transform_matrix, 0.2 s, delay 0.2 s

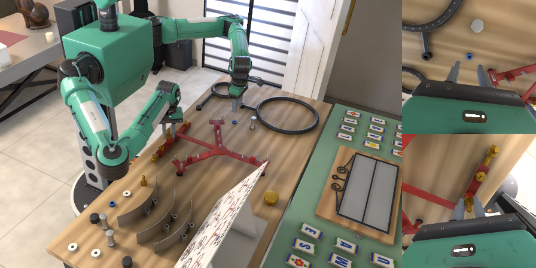R 380 -88 65, 1 -1 -100, -79 -61 0, 22. L 549 209 89, 0 0 -100, 1 -100 0, 42. Base. Camera 1037 -1076 1006, -36 70 -62, 88 48 3
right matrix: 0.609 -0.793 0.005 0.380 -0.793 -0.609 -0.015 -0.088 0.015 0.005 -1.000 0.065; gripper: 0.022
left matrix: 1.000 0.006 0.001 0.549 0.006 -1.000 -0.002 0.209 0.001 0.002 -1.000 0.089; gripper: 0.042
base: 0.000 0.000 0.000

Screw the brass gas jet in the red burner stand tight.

right matrix: 0.324 -0.946 0.002 0.379 -0.946 -0.324 -0.015 -0.087 0.015 0.002 -1.000 0.065; gripper: 0.014
left matrix: 1.000 0.006 0.001 0.549 0.006 -1.000 -0.001 0.209 0.001 0.001 -1.000 0.089
